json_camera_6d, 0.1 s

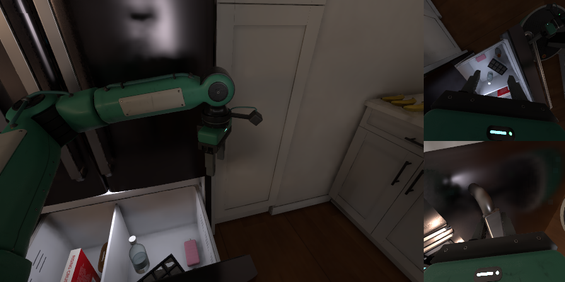R 24 503 509, -49 1 87, 13 99 6, 33. L 11 59 527, 0 85 52, -38 49 -79, 64. Base. Head 17 32. Camera 1344, 0 -85 -53
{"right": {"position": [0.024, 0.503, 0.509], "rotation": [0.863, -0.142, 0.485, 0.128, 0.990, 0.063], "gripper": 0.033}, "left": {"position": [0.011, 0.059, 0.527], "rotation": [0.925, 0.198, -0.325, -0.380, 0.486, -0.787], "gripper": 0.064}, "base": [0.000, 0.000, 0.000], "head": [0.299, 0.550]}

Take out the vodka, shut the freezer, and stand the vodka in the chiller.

{"right": {"position": [0.025, 0.507, 0.492], "rotation": [0.858, -0.134, 0.496, 0.125, 0.991, 0.052], "gripper": 0.000}, "left": {"position": [0.010, 0.059, 0.527], "rotation": [0.925, 0.197, -0.325, -0.380, 0.485, -0.787], "gripper": 0.064}, "base": [0.000, 0.000, 0.000], "head": [0.299, 0.550]}
